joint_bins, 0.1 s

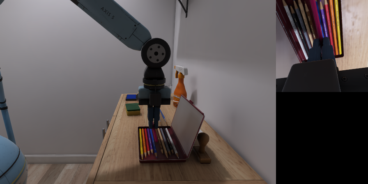R joints -55 43 -9 87 7 51 88, 637 563 67, 0 0 -100, -69 -72 0, 7. Camera 918 214 292, -69 68 -25, 71 71 -1

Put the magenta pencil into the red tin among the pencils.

129 128 129 128 128 128 126 0
